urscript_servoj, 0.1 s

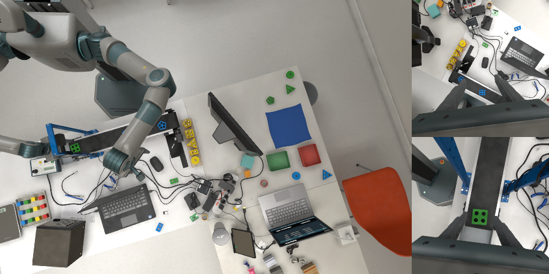R joints 97 28 -110 106 -81 63 142, 553 -61 129, -8 19 -98, 93 36 0, 78. L joints 128 53 -108 79 -71 107 -98, 604 457 459, 1 0 -100, 84 -55 0, 84. Torso joints 669. Base. Camera 578 756 1462, -9 -1 -100, -3 100 -1
servoj([1.7001, 0.4936, -1.9152, 1.8492, -1.4055, 1.1027, 2.4858]) # right
rq_move(100) # right
servoj([2.2392, 0.9307, -1.8835, 1.3872, -1.2347, 1.8634, -1.7083]) # left
rq_move(87) # left
set_torso([0.669])
set_base([0.000, 0.000, 0.0000])

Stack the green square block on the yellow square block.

servoj([1.6610, 0.4904, -1.9291, 1.8372, -1.4388, 1.0808, 2.4415]) # right
